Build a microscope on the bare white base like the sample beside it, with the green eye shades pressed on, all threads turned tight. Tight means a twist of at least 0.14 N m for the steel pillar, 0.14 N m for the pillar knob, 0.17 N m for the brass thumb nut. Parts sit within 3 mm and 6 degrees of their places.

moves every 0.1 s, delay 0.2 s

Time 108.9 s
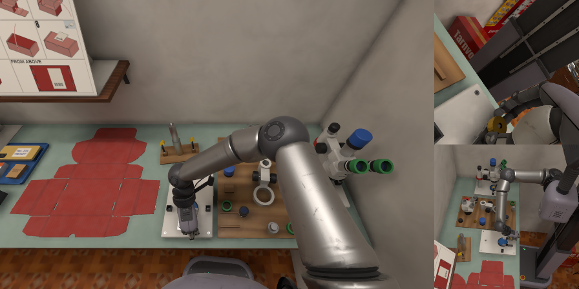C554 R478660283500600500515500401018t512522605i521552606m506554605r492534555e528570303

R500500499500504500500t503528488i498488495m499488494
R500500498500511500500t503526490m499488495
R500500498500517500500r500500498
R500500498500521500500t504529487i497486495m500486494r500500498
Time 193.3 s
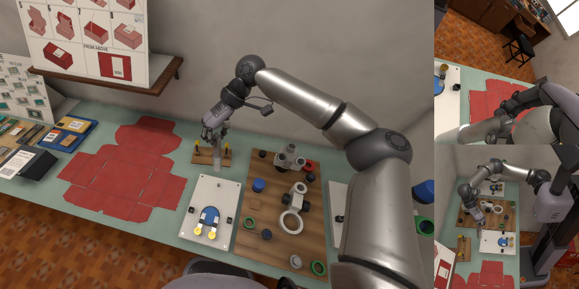C554 R496605328500600500418500443017t513523605i520552606m506553606r491536547e569571295

R503512481500477500500
R502513485500480500500
R501514489500482499500
R500512493500486499500
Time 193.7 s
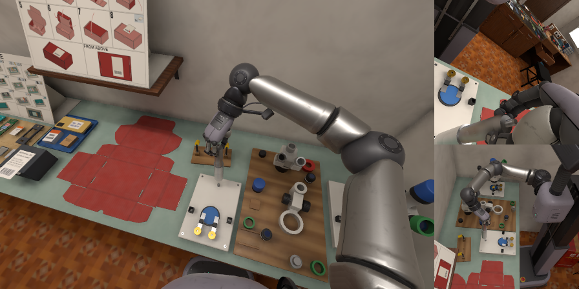C554 R498610322499600500436500423017t513523605i520552606m506553606r491536547e568573296

R499509496500488499500
R499506498500492500500
R499504499500495500500
R499502499500497500500
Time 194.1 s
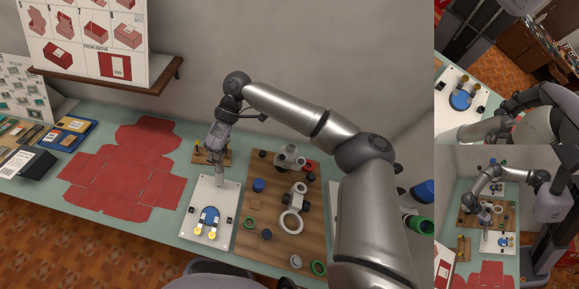C554 R498614320500600500448500414017t513523605i520552606m506553606r491536547e565575297

hold
hold
hold
hold
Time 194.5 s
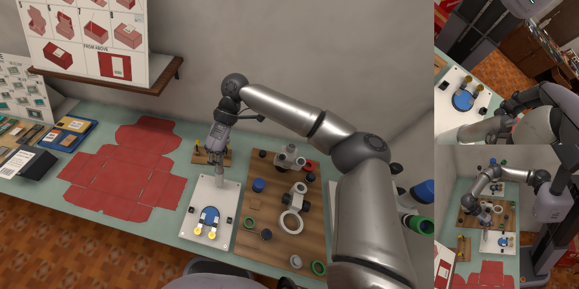C554 R498615320500600500450500413017t513523605i520552606m506553606r491536547e565575297

R498500498
R497501498
hold
R497500499
